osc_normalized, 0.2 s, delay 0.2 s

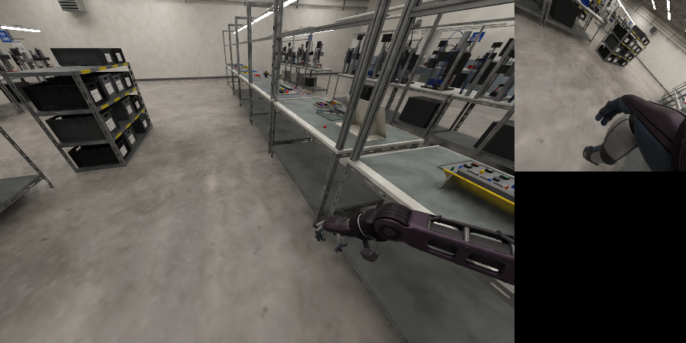R 369 -306 123, 0 0 -100, 87 49 0, 42, tips 13 12 105, 20 67 105, 5 67 105, -8 34 55, -18 33 50. Base. Head -14 35. Camera 134 -25 599, 79 -20 -58, -25 -97 0

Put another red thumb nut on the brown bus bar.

[-0.001, 0.000, 0.000, 0.000, 0.000, 0.000, -0.06, 0.000, 0.000, 0.000, 0.000, 0.000, 0.000, 0.000, 0.000, 0.000, 0.000, 0.000, 0.000, 0.000, 0.000, 0.000, 0.421, 0.000, 0.002, 0.000, 0.000]
